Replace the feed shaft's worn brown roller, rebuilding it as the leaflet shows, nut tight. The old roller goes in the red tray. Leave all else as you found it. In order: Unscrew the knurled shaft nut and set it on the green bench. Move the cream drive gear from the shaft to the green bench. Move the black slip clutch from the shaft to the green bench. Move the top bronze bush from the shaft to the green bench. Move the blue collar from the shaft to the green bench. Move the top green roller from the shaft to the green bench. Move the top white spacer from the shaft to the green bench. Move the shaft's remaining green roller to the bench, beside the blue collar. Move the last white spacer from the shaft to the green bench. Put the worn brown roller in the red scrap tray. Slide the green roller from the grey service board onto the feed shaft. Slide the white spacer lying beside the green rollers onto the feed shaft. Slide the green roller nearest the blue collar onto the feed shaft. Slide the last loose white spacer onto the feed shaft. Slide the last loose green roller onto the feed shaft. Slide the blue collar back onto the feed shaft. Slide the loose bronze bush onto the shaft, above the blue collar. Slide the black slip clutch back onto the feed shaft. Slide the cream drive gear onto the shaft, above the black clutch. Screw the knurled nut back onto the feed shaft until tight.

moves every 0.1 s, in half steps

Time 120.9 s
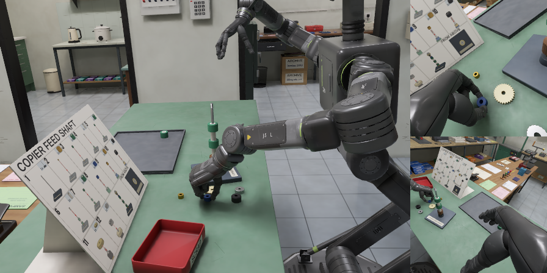C521 R528555596513591460405500469096t515488623i521606624m504606625r487607622l472604602e594547674 L494635477504598517597500477007t515468624i516438625m507454563r490457556l478458551e569562410

L502508500t500499500i500501500
Lt500501500i500499500
Lt500501500i501498500
L500498500t500502500i500498500
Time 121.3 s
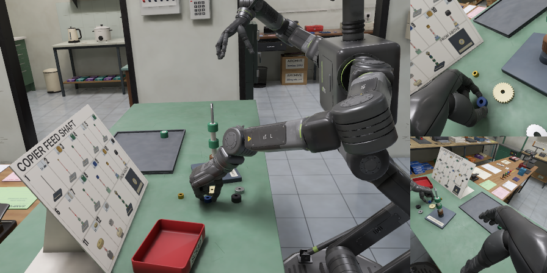C521 R528555596513591460405500469096t515488623i521606624m504606625r487607622l472604602e594547674 L494636477504598517597500477010t515470624i516436625m507454563r490457556l478458551e569563410

Lt500503500i500498500
Lt500504500i500497500
Lt500504500i499496500m500501505r500502504l501502504
Lt500503500m500502507r500501503l500501503
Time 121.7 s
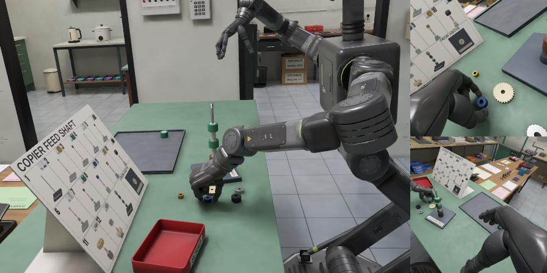C521 R528555596513591460405500469096t515488623i521606624m504606625r487607622l472604602e594547674 L494636477504598517597500477016t515474624i516432625m507455565r490458558l478459553e569563410

Lt500502500i499497500m500502507r500502507l501502506
Lm500500506r500500504l500501503
Lm500500505r500500504l500500503
L500496500t500501500m500500502r500500502l500500502
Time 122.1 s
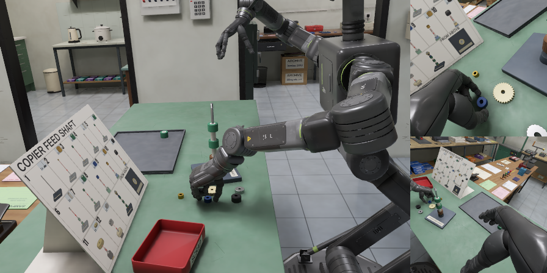C521 R528555596513591460405500469096t515488623i521606624m504606625r487607622l472604602e594547674 L494636477504598517597500477018t515476624i515430625m507457573r490459563l478460557e569563410

L500492500m500500502r500500502
hold
L502494500r500501501l501500501
Lr500501501
hold
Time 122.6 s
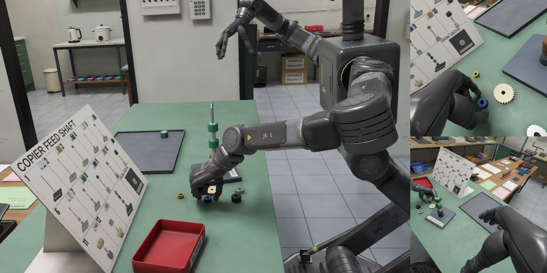C521 R528555596513591460405500469096t515488623i521606624m504606625r487607622l472604602e594547674 L494635477504598517597500477018t515476624i515430625m507456574r490460565l479460559e569563410

Lr500500501
L500496500
L500484500
L500466500
L502436502
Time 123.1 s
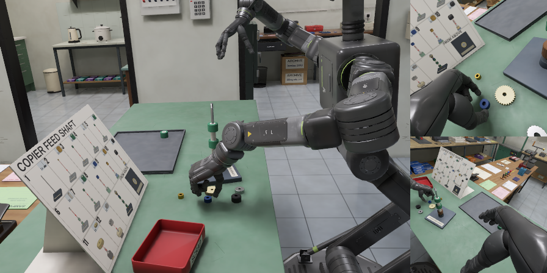C521 R528555596513591460405500469096t515488623i521606624m504606625r487607622l472604602e594547674 L494631477504598517597500478018t515476624i515430625m507456574r490460566l479460559e570562410

L503410507502500500500t500505500i500496500
L505394515504500499500i500495500
L506390523509500498500
L505390536511500496500e496474501
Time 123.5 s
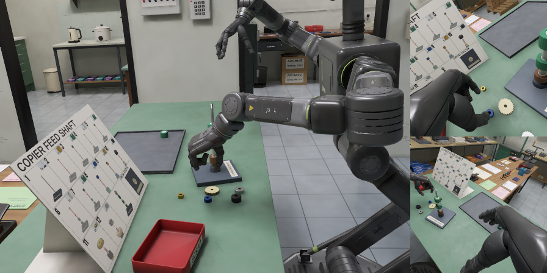C521 R528555596513591460405500469096t515488623i521606624m504606625r487607622l472604602e594547674 L495614479504598520597501478025t515481624i515425625m507456574r490460566l479460559e572559409

L506396542513500496500e489472504
L509398549515500495500e486470512
L509400551517500495500
L509398551517500495500
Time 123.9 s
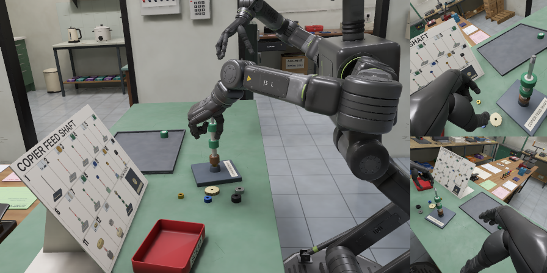C521 R528555596513591460405500469096t515488623i521606624m504606625r487607622l472604602e594547674 L496594488506595529598500478025t515481624i515425625m507456574r490460566l479460559e570554410

L510400553517502497500
L512410563515502497500
L514424576513500496500e462458529
L515448590509500498500
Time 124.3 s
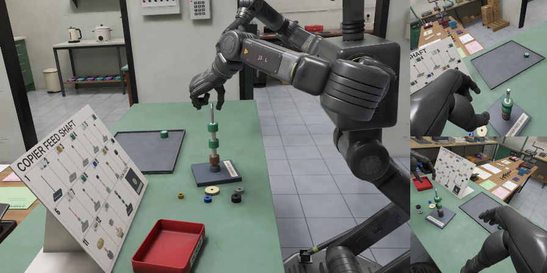C521 R528555596513591460405500469096t515488623i521606624m504606625r487607622l472604602e594547674 L499575503509591539597500478025t515481624i515425625m507456574r490460566l479460559e564548414

L517470595506500499500
L513488580
L510498555
L505500527
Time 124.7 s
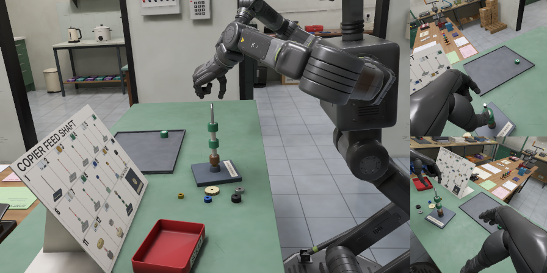C521 R528555596513591460405500469096t515488623i521606624m504606625r487607622l472604602e594547674 L501573517509591541597500478025t515481624i515425625m507456574r490460566l479460559e556542421

hold
hold
hold
hold
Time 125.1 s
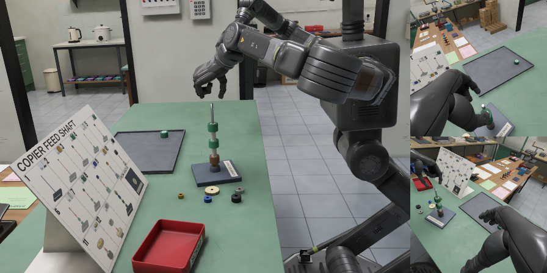C521 R528555596513591460405500469096t515488623i521606624m504606625r487607622l472604602e594547674 L501573517509591541597500478025t515481624i515425625m507456574r490460566l479460559e555542421

L500512498
L500530498
L502558498
L500578498e499524494
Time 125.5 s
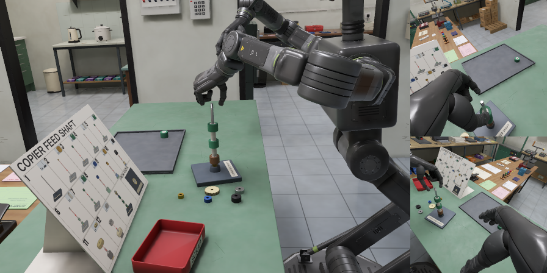C521 R528555596513591460405500469096t515488623i521606624m504606625r487607622l472604602e594547674 L501578517509591541597500478025t515481624i515425625m507456574r490460566l479460559e555544421

L502588498
L500584498
L502564498
L502540500
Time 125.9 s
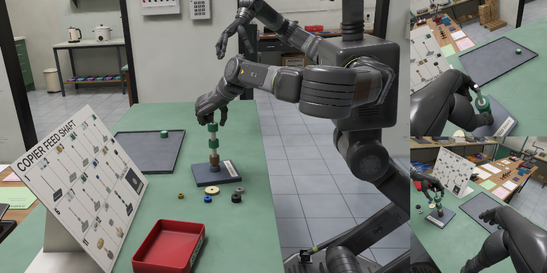C521 R528555596513591460405500469096t515488623i521606624m504606625r487607622l472604602e594547674 L501595517509591541597500477026t515481624i515425625m507456574r490460566l479460559e554549420

L502518500
hold
hold
Lt501498500i500502500
Lt501492500i500508500
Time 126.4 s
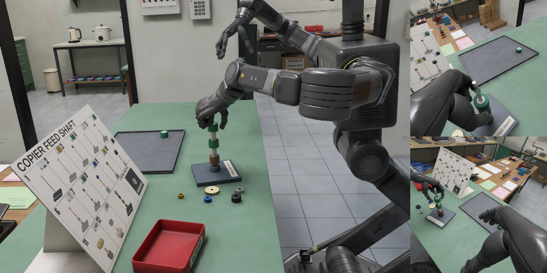C521 R528555596513591460405500469096t515488623i521606624m504606625r487607622l472604602e594547674 L501597517509591541597500477024t515480624i515426625m507456574r490460566l479460559e554550420

L500498498t500499500i500503500
Lt500496500i500504500m500500499r500500499
Lt500500501i500501500m499500500r500501500
Lt500497500i500504500r500501500
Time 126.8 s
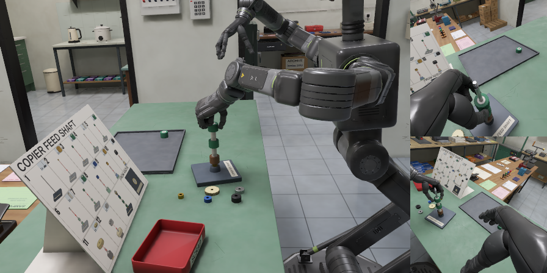C521 R528555596513591460405500469096t515488623i521606624m504606625r487607622l472604602e594547674 L501597517509591541597500477018t515476624i515430625m506456574r490460566l479460559e554550420

Lt500497500i500504500
Lt500495500
Lt500497499r500499500
Lt500492498i501508498m500500498r500499498l500500499
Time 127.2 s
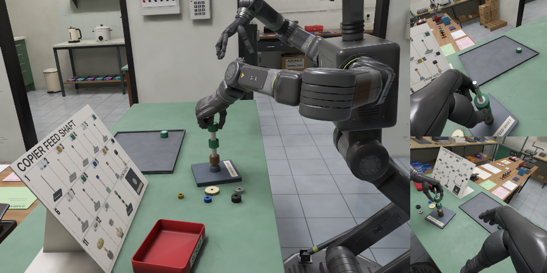C521 R528555596513591460405500469096t515488623i521606624m504606625r487607622l472604602e594547674 L501597517509591541597500477016t515475624i515431626m506457574r490460566l479460559e554550420

Lt501487496i502514496m500500497r500500497l500500497
Lt501487497r500500497
Lt501487497i501514496m500500497r500500497l501500498
Lm500500497r500500497l501499498
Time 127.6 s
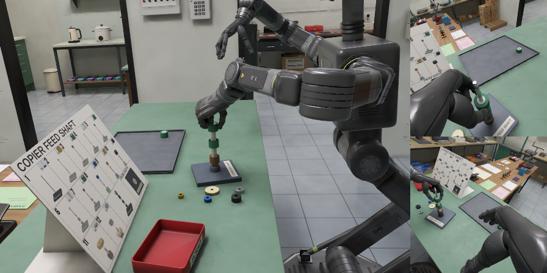C521 R528555596513591460405500469096t515488623i521606624m504606625r487607622l472604602e594547674 L501597517509591541597500478014t515474624i516433625m506456571r490460562l479460556e554550420

Lm500500497r500500497l501499498
Lm500500497r500500497l500500498
Lm500500497r500500497l500500498
hold
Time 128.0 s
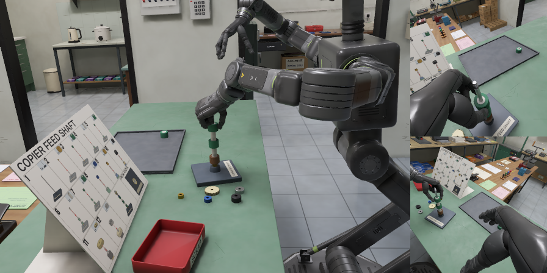C521 R528555596513591460405500469096t515488623i521606624m504606625r487607622l472604602e594547674 L501597517509591541597500477014t515474624i515433625m506456566r490460559l479460553e554550420

L500490500m500500497r500499498l500499498
L502474500
L502444498
L502412498m500499499r499499499l500499499e507462503
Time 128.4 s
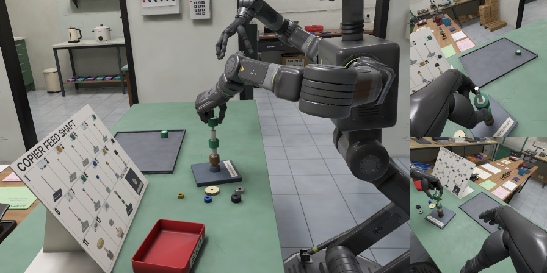C521 R528555596513591460405500469096t515488623i521606624m504606625r487607622l472604602e594547674 L501590517509591541597500478014t515474624i515433625m506456564r490459557l479459552e555549420

L500388498
L500378498
L504392489m500499499r500498499
L508416471
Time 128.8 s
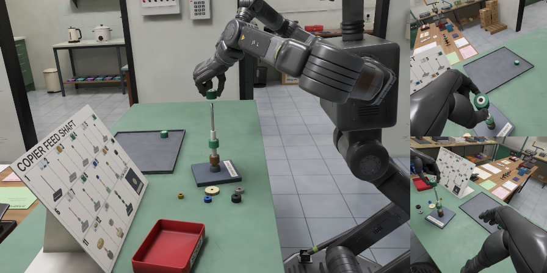C521 R528555596513591460405500469096t515488623i521606624m504606625r487607622l472604602e594547674 L501569516509591541597500478015t515474624i515433625m506455563r490458556l478458551e556541421

L511454441
L515490411
L518524394e578546444
L520552394
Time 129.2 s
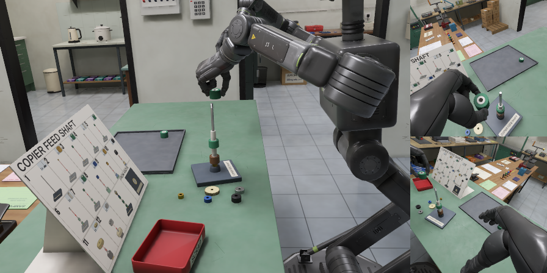C521 R528555596513591460405500469096t515488623i521606624m504606625r487607622l472604602e594547674 L504568499509591541597500478015t515474624i515433625m506455562r490457556l478458551e566546413

L518572406
L515588419
L512596427
L511598429
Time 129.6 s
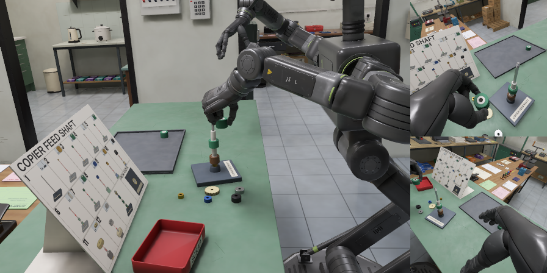C521 R528555596513591460405500469096t515488623i521606624m504606625r487607622l472604602e594547674 L507585483509591541597500477015t515474624i515433625m506455562r490457556l478458551e581557406

L513598429
L514598427
L513598429
L512600435
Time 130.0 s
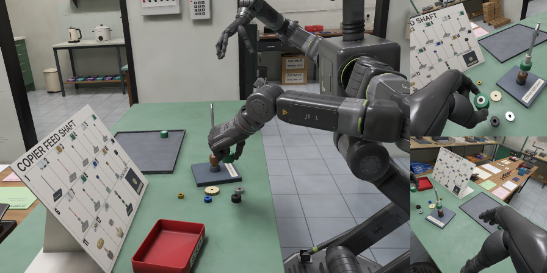C521 R528555596513591460405500469096t515488623i521606624m504606625r487607622l472604602e594547674 L509605470509591541597500477015t515474624i515433625m506455562r490457556l478458551e594563403

L509606445e535514498
L506612460e514510501
L503608476e498506502
L502596490
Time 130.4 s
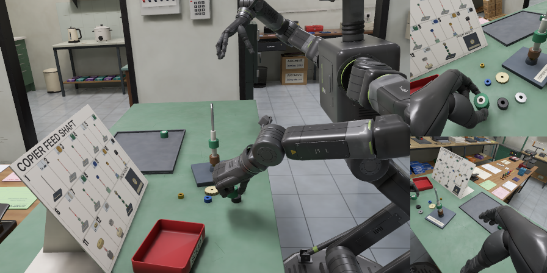C521 R528555596513591460405500469096t515488623i521606624m504606625r487607622l472604602e593548674 L510626462509591541597500477015t515474624i515433625m506455562r490457556l478458551e598565403

L500574498
L500548500
L500524502t500493499i501507499
Lt500499500i500501500
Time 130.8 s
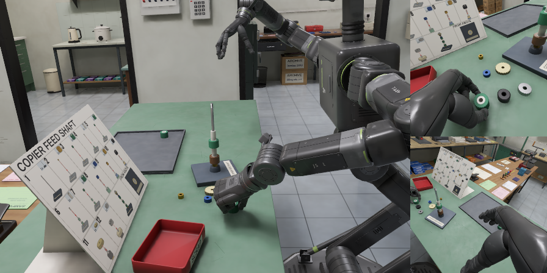C521 R528555596513591460405500469096t515488623i521606624m504606625r487607622l472604602e593548674 L511634462509591541597500477015t515474624i515433625m506455562r490457556l478458551e595565403

Lt500501500i500499500
Lt500501500i500498500
Lt500502500i500498500
Lt500503500i500498500
Lt500505500i500495500m500501504r500502504l500502502
Lm500502507r500501504l500501502
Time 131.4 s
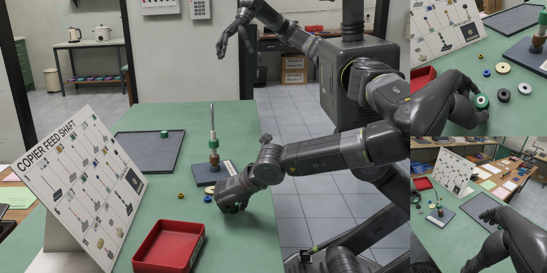C521 R528555596513591460405500469096t515488623i521606624m504606625r487607622l472604602e593548674 L511635462509591541597500477022t515478624i515428625m506455563r490458557l478458551e595565403

Lt500503500m500501508r500502507l501502506
Lm500500507l500500504
Lm500500505r500500503l500501502
Lm500500502r500500502l500500502
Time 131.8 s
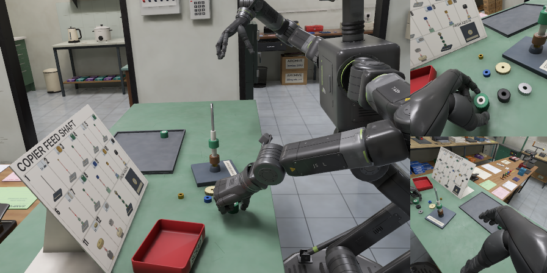C521 R528555596513591460405500469096t515488623i521606624m504606625r487607622l472604602e593548674 L511635462509591541597500477025t514481624i515425625m506457573r490459563l478460556e595565403

Lm500500501r500500502
Lm500500501
Lr500500502l500500501
hold
hold
Ll501500501
hold
L500498502l501501501
hold
hold
L500498502
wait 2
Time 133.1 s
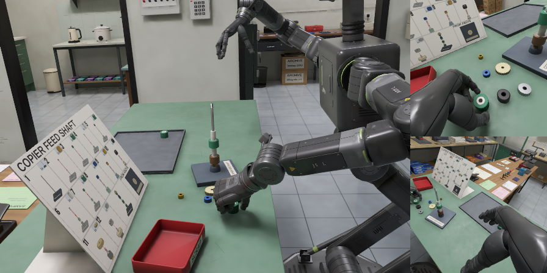C521 R528555596513591460405500469096t515488623i521606624m504606625r487607622l472604602e593548674 L510635463509591541597500477025t514481624i515425625m506457574r490459566l479461560e594565403

L500484502
L500466502t500497500i500503500
L496440509t500495500i500505500
L494424523
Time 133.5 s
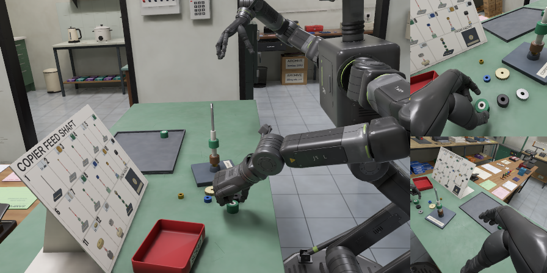C521 R528555596513591460405500469096t515488623i521606624m504606625r487607622l472604602e593548674 L510629463509591541597500478022t515479624i515427625m506457574r490459566l479461560e596565403

L486424554t500496500i500505500
L480438584t501500500i500501500
L474450603t501496499i501506499m500500499r500500499l500500499
L472454605t500499500i500502500m500500501l500499500e413476516
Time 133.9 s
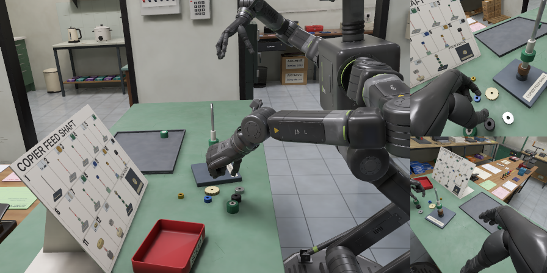C521 R528555596513591460405500469096t515488623i521606624m504606625r487607622l472604602e593548674 L506616479509591541597500477015t515474624i515432625m506457573r490459566l479461559e588563404

L472452607t500498500i500503500m500499500e406470525
L474452605t500493499i500507499m500500498r500500498l500500499e407462529
L476456603t500500501i500501500m500499500r500501500l500501500
L475456597i500498500m500500501r500500501
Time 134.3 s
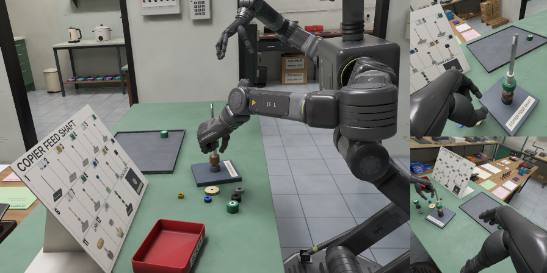C521 R528555596513591460405500469096t515488623i521606624m504606625r487607622l472604602e594547674 L502608497509591541597500477009t515471624i515436625m506457573r490460565l479461559e570557410

L481466576t500503501l500500501
L488476551
L496486524
L499494508
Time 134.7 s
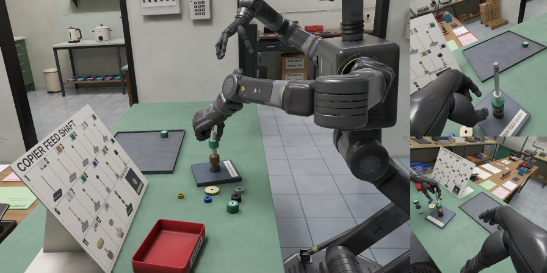C521 R528555596513591460405500469096t515488623i521606624m504606625r487607622l472604602e594547674 L499603508509591541597500477014t515473625i515433625m506456574r490460566l479461560e560553415

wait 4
L502498498
hold
hold
hold
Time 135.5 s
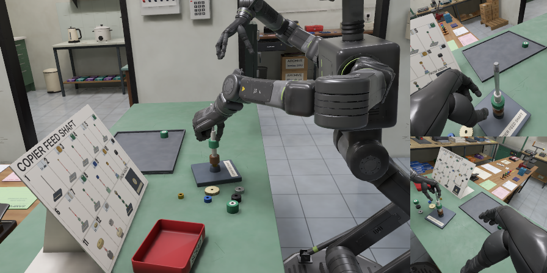C521 R528555596513591460405500469096t515488623i521606624m504606625r487607622l472604602e594547674 L499603508509591541597500477014t515473625i515433625m506456574r490460566l479461560e560553415

L504500511
L508500524
L511500539
L510500543
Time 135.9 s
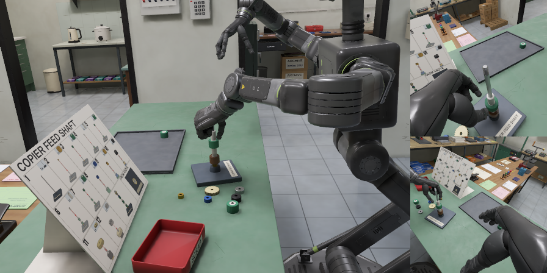C521 R528555596513591460405500469096t515488623i521606624m504606625r487607622l472604602e594547674 L500603513509591541597500477014t515473625i515433625m506456574r490460566l479461560e557553417

L510500534e476490518
L506500522
L504498509
hold
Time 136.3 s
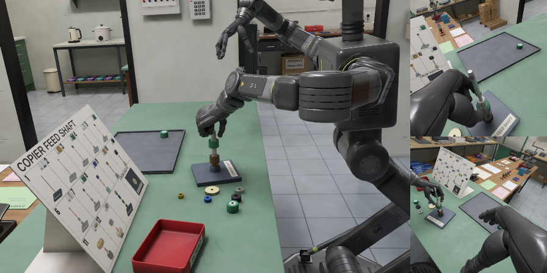C521 R528555596513591460405500469096t515488623i521606624m504606625r487607622l472604602e594547674 L501603517509591541597500478014t515473625i515433625m506456574r490460566l479461560e554552420

hold
Lt500496499i500501500
Lt500493500i500507501
Lt500494500i501510501
Lt500496500i500505500
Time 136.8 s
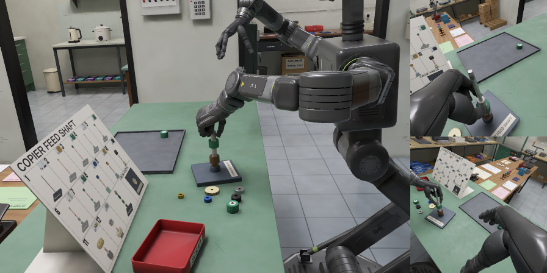C521 R528555596513591460405500469096t515488623i521606624m504606625r487607622l472604602e594547674 L501603517509591541597500477005t515468625i516439626m506456574r490460566l479461560e554552420

Lt500495500i500505499
Lt500497499i501507498
Lt501492497i502512496m500500498r500500497l500500498
Lt501487495i503517494m500500497l501500497
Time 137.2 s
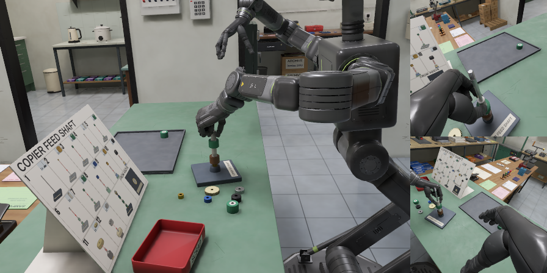C521 R528555596513591460405500469096t515488623i521606624m504606625r487607622l472604602e594547674 L501603517509591541597500478003t515466624i516441626m506456573r490460565l478461559e554552420

Lm500500497r500500497
Lt501487496i502515495m500500497r500500497l501499497
Lm500500497r500500497
Lm500500497r500500497l500500498
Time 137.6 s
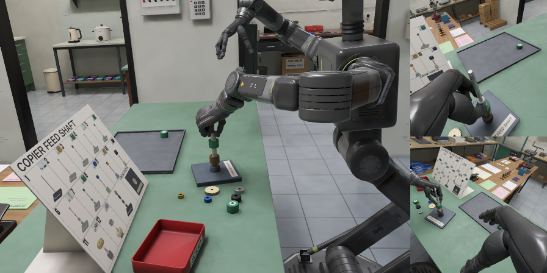C521 R528555596513591460405500469096t515488623i521606624m504606625r487607622l472604602e594547674 L501603517509591541597500478002t515466624i516441626m506456570r490460561l479460556e554552420

Lm500500497r500500497l500500498
hold
L502492498m500500497r500499497l500499498
L502478498
L502452498m500500497l500499498
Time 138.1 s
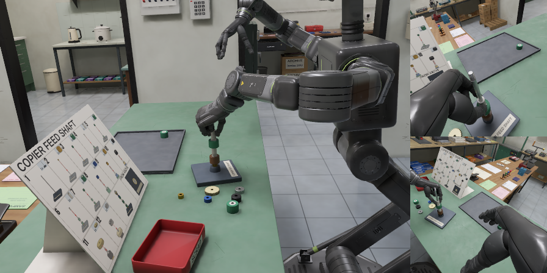C521 R528555596513591460405500469096t515488623i521606624m504606625r487607622l472604602e594547674 L501602517509591541597500477002t515466624i516441626m506456566r490459557l479459553e554551420

L502424498m500500497r499499499
L502402498
L502390498e510458502
L502388498m500499499r500499499l500499499e507456507
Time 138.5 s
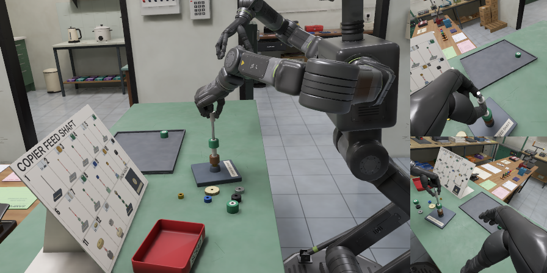C521 R528555596513591460405500469096t515488623i521606624m504606625r487607622l472604602e594547674 L501586517509591541597500478002t515466624i516441626m507456563r490458557l478459551e555546420

L502388498e506454509
L496400489
L486418475
L469454449
